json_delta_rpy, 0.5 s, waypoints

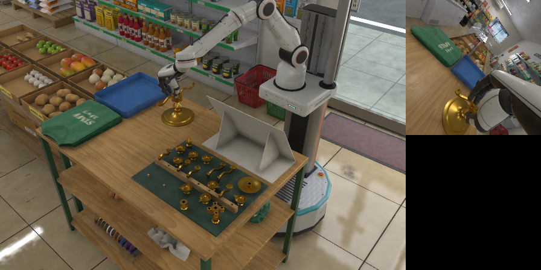R 608 -323 1033, -22 -7 -97, 3 -100 6, 28, tips 21 42 176, 33 91 178, 9 91 178, -14 57 94, -31 56 85. Base. Camera 1680 959 2041, -56 -56 -61, -70 71 -1

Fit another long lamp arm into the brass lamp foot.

{"arm": {"position": {"x": 43.2, "y": 183.1, "z": -25.7}, "rotation": {"roll": 0.8, "pitch": -6.5, "yaw": 0.9}, "thumb": {"thumb_x": 0.2, "thumb_y": -0.3, "thumb_z": 0.0}, "index": {"index_x": 0.0, "index_y": 0.1, "index_z": 0.0}, "middle": {"middle_x": 0.0, "middle_y": 0.1, "middle_z": 0.0}, "ring": {"ring_x": 0.0, "ring_y": 0.0, "ring_z": -0.6}, "little": {"little_x": 0.6, "little_y": 0.1, "little_z": -0.6}}, "base": {"forward": 0.0, "left": -0.2, "turn_left": 0.0}}
